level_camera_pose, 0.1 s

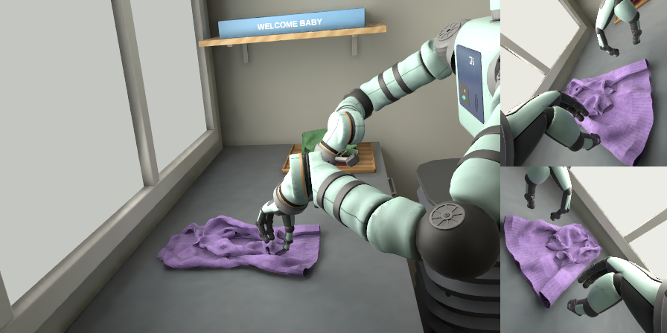R 98 441 976, 0 100 0, -100 0 0, 31, tips 12 17 105, 18 61 105, 4 62 106. L 18 439 808, -4 100 4, 63 6 -77, 34, tips 13 -16 105, 17 -63 105, 3 -63 105. Base. Camera 1290, -3 32 95, 100 9 0
R524610494500600500400500500031t500500500i500500500m500500500 L504610452496600504563506423034t500500500i500500500m500500500 B500500500

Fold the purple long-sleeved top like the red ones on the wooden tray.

R524611493500600500400500502032i500500501 L506610448496600507552508415034t500499500m500501500
